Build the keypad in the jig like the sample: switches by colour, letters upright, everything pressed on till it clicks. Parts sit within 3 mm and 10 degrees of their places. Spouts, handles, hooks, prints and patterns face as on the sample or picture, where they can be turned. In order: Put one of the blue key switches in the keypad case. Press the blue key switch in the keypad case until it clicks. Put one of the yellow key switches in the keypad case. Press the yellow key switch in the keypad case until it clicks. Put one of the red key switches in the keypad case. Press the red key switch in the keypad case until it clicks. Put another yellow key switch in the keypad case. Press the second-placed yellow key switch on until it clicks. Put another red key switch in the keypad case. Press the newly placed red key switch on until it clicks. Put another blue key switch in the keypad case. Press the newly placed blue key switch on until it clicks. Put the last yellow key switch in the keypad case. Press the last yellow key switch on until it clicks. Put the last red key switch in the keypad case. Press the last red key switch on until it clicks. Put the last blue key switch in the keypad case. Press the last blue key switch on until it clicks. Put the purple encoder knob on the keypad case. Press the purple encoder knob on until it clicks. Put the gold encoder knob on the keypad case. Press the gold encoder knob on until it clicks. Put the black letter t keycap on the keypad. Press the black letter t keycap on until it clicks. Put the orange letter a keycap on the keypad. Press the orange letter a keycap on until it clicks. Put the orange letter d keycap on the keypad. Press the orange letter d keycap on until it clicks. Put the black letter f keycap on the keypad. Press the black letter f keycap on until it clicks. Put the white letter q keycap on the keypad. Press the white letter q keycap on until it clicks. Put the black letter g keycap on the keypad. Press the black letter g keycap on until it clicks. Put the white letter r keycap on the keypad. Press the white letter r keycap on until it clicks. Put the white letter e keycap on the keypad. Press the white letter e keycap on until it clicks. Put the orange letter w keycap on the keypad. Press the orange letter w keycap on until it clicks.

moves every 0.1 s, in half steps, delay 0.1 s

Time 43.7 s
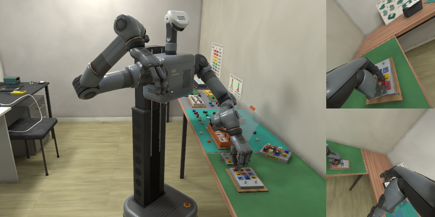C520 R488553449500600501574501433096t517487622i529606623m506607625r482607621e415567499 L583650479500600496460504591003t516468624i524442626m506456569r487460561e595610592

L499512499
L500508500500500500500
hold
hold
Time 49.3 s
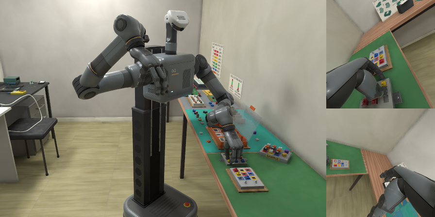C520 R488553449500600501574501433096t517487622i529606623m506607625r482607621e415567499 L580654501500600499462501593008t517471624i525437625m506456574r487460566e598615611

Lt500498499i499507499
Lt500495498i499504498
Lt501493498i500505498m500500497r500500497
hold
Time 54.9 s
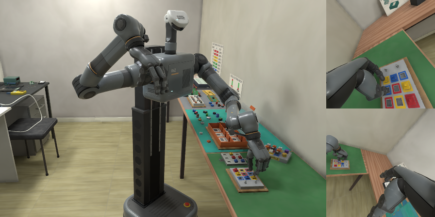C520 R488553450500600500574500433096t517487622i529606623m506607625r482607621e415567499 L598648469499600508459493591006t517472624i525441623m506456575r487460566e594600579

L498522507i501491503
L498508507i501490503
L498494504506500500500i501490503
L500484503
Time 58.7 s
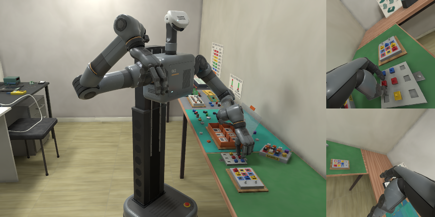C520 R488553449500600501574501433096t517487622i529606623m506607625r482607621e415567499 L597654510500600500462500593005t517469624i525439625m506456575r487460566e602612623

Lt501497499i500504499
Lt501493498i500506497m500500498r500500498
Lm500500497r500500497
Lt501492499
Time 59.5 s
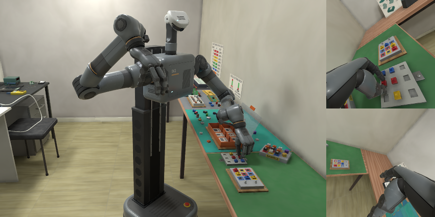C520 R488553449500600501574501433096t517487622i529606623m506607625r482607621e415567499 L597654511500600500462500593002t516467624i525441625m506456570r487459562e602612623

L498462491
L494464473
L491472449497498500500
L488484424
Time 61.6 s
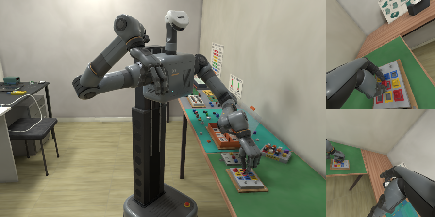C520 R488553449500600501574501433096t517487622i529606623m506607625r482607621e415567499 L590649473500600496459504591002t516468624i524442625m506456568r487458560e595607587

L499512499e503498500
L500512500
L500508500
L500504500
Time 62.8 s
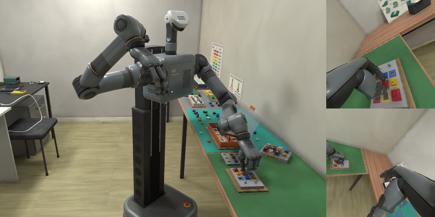C520 R488553449500600501574501433096t517487622i529606623m506607625r482607621e415567499 L590651473500600495458504591005t516470624i525440625m506456568r487458560e594608587

L500500503503500500500i500495500m500500502r500501502
Lm500500504r500501504
L500498500503500500500t501500500m500500505r500501505
L500492500503500500500i501496500m500500504r500500504
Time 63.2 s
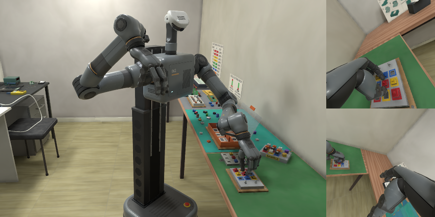C520 R488553449500600501574501433096t517487622i529606623m506607625r482607621e415567499 L590651473500600497458503591009t516472624i525437625m506456571r487460563e595607587

L499480499508500500500
L499470501511500500500i500499500
L497476514514500501500t500499499i500502500m500500501r500500501
L495490524514500501500
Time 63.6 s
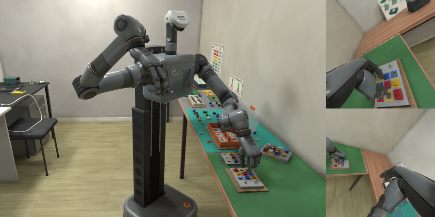C520 R488554449500600501574501433096t517487622i529606623m506607625r482607621e415567499 L590646474499600503458497591010t517472624i525434625m506456574r487459566e595605585

L496504517510500502500
L500516506507500502500
L500524500
L500526500
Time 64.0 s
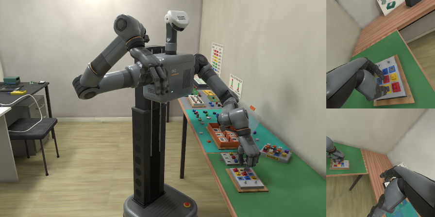C520 R488553450500600501574501433096t517487622i529606623m506607625r482607621e415567499 L589648477499599510458490590008t517471623i525437625m506456575r487459567e595604584

L498530504i500497501
L497534506
L498536504i501494502
L497532506
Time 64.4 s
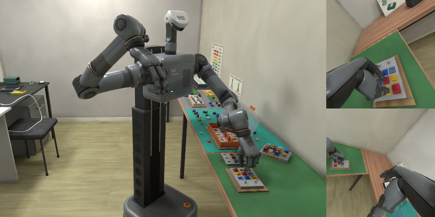C520 R488553450500600500574500433096t517487622i529606623m506607625r482607621e415567499 L590649476499600508458493590006t517471623i525441623m506456575r487459567e595605584

L497520506i501492503
L497504506i501491503
L498492504i501490503
L499482501
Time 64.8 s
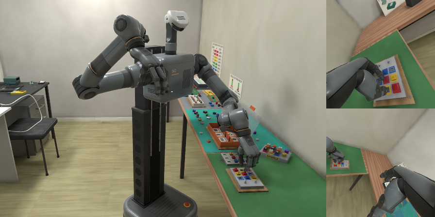C520 R488554450500600501574501433096t517487622i529606623m506607625r482607621e415567499 L589648477499600510458491590007t517471623i525438625m506456575r487459567e595605584

L500482500i500496501
Li500503499
Li500505499
hold
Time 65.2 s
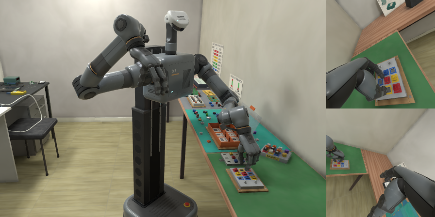C520 R488553449500600501574501433096t517487622i529606623m506607625r482607621e415567499 L589645477499599510458490590010t517471623i525433626m506456575r487459567e595604584

hold
hold
L502498509
L505496520497500500500
L514496542494502500500e522510548
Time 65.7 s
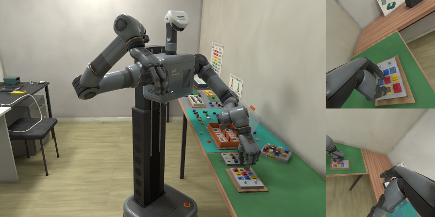C520 R488553449500600501574501433096t517487622i529606623m506607625r482607621e415567499 L589645477499599510458490590009t517471623i525436625m506456575r487459567e596604584

L520500563493504498500e529516571
L525506578490504498500e527522589
L526512582489504500500e521522597
L522514572492504500500
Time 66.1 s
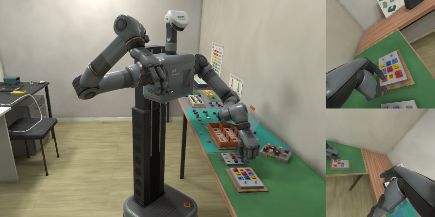C520 R488554449500600501574501433096t517487622i529606623m506607625r482607621e415567499 L593645490500600505460496592009t517471623i525436625m506456575r487459567e601608599

L516518553494502500500
L510522532497502500500
L506526516
L503526506500500500500
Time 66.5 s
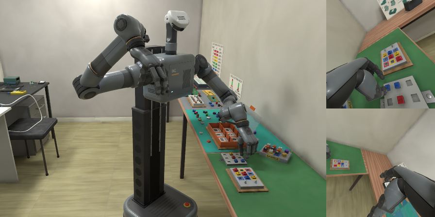C520 R488553450500600501574501433096t517487622i529606623m506607625r482607621e415567499 L597649502500600499462501592009t517471623i525436625m506456575r487459567e603611614

L501522501
L500516500
L499512501
hold
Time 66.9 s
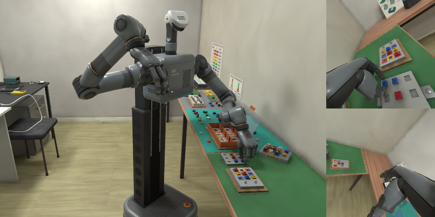C520 R488553449500600501574501433096t517487622i529606623m506607625r482607621e415567499 L598654502500600499462501592009t517471623i525436625m506456575r487459567e601612616

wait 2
L499502499t500501501
hold
Lt501501501
hold
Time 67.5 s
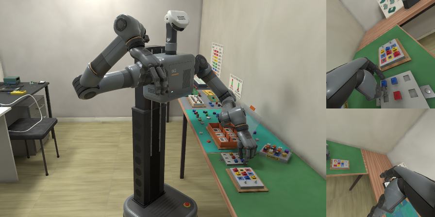C520 R488553449500600501574501433096t517487622i529606623m506607625r482607621e415567499 L597654502500600499462501592008t516471624i525436625m506456575r487459567e601612615

hold
Lt501494500i500506500
hold
Lt501494500i500506500
Lt500498500i499505500
L500504500t501495498i500505498m500500499r500500499
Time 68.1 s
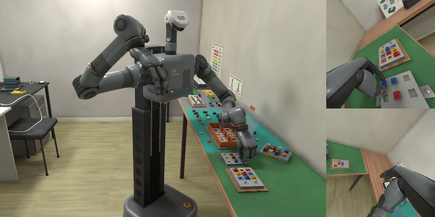C520 R488553450500600501574501433096t517487622i529606623m506607625r482607621e415567499 L597654502500600499462501593003t516468624i525440626m506456575r487459567e601612615

Lt501494498i500506498m500500497r500500497
Lt501491498i499507498
Lm500500497r500500497
L500498500m500500497r500500497
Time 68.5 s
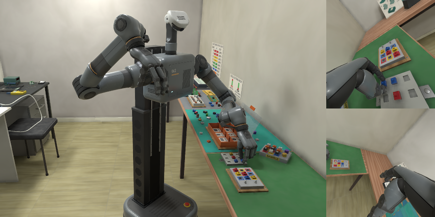C520 R488553450500600501574501433096t517487622i529606623m506607625r482607621e415567499 L597654502500600499462501592002t516468624i524442625m506456572r487459564e601612615

L500492500
L500478497m500500497r500499498
L500464494
L500462479
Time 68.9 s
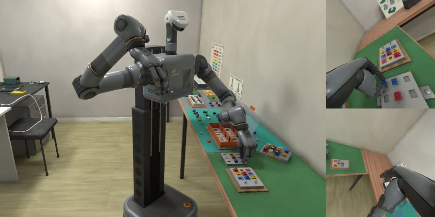C520 R488554449500600501574501433096t517487622i529606623m506607625r482607621e415567499 L597652502500600499462501592001t515467624i525441626m506456569r487459561e602612615

L500470456
L503480432497498500500
L502488414
L500494411497496500500
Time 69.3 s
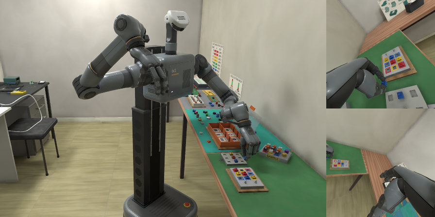C520 R488553450500600501574501433096t517487622i529606623m506607625r482607621e415567499 L597645491500600498461502592001t515467624i525441626m506456568r487458561e601609601

L499500419496496501500
L500508441e485484448
L500514462
L502516482
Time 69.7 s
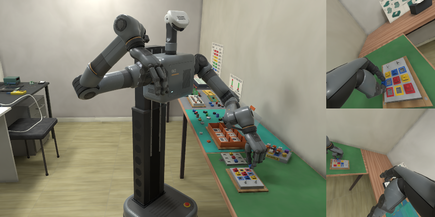C520 R488553449500600501574501433096t517487622i529606623m506607625r482607621e415567499 L597645476499600497460502591001t515467624i525441626m506456568r487458561e598606590

L502512496
L500508500497500500500
Lt503493498i499508497
hold
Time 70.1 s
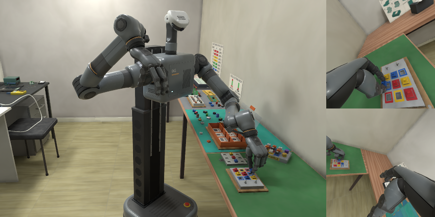C520 R488553449500600501574501433096t517487622i529606623m506607625r482607621e415567499 L597648473500600496459504591001t515467624i525441626m506456568r487458561e597606588

hold
L500504500500496500500
L497508500500494500500
L497512500499494501500
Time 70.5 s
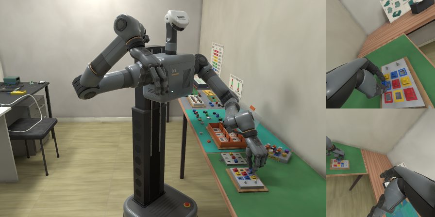C520 R488553449500600501574501433096t517487622i529606623m506607625r482607621e415567499 L598649473500600496458504591002t516467624i524442626m506456568r487458561e597606589

L500514500500496503500
L500512500501498501500
L500508500
hold
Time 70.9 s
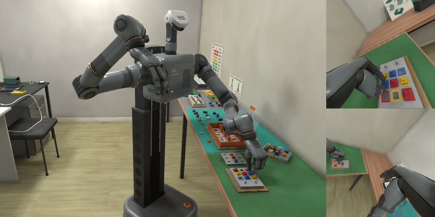C520 R488553449500600501574501433096t517487622i529606623m506607625r482607621e415567499 L597651473499600496456503590002t516467624i524442625m506456568r487458561e595607588

hold
hold
L500502500t501496499i500504499
L500498500t500501500i500501500
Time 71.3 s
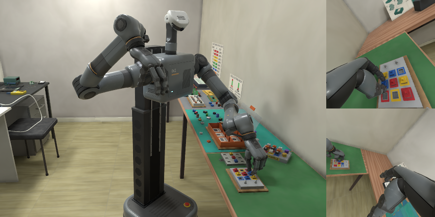C520 R488553449500600501574501433096t517487622i529606623m506607625r482607621e415567499 L597651473499600496456503590002t516467624i525441626m506456568r487458561e595607588

Li500499500
Lt500502500i500498500
L501500501t500502500i500497500
L500500503t500503500i500496500
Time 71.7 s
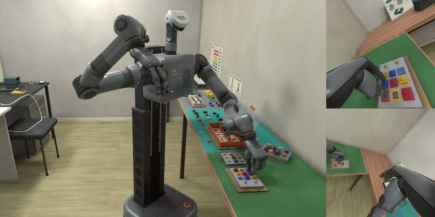C520 R488553449500600501574501433096t517487622i529606623m506607625r482607621e415567499 L597651473499600496456503590005t516470624i525440626m506456568r487458561e595607588

Lt501503500i501493500m500500503r500501502
L501500501503500500500i501494499m500500505r500501504
L500498500t501500499m500500505r500501505
L500492500504500502500i500495500m500500504
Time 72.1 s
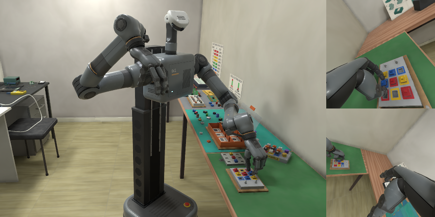C520 R488553450500600501574501433096t517487622i529606623m506607625r482607621e415567499 L597651474499600497456502590009t517472624i525437624m506456572r487459564e595607588

L499480499508500500500t500499500r500500502
L499470501511500500500i500500501
L495476513514500501500i500502500
L493490522513500499500i500503500
